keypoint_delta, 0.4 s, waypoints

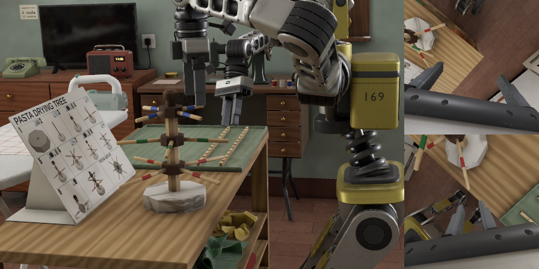R 61 417 1820, -16 90 -41, -62 23 75, 30. L -26 256 1384, 0 100 0, 20 0 -98, 110. Base. Camera 1391, -1 24 97, 100 4 0

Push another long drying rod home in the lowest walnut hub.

R492426508534518516499517566 L500500500 B500500500
